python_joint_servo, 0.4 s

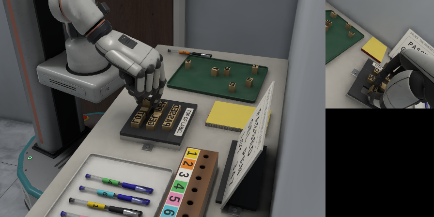R joints 48 7 107 29 65 -103, 522 -285 56, 8 4 -100, 97 25 8, 2, tips 29 48 177, 30 85 178, 7 57 90, -14 54 83, -30 54 78. Torso joints 295. Camera 1029 -981 598, -46 70 -55, 84 54 -2
arm.servo_j([0.830, 0.114, 1.866, 0.507, 1.126, -1.794])
arm.gripper.move(0.002)
arm.move_thumb(0.029, 0.048, 0.177)
arm.move_index(0.030, 0.085, 0.178)
arm.move_middle(0.007, 0.057, 0.090)
arm.move_ring(-0.014, 0.054, 0.083)
arm.move_little(-0.030, 0.054, 0.078)
torso.move(0.295)

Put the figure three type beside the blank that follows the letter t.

arm.servo_j([0.822, 0.117, 1.864, 0.493, 1.112, -1.815])
arm.gripper.move(0.000)
arm.move_thumb(0.030, 0.053, 0.175)
arm.move_index(0.030, 0.080, 0.176)
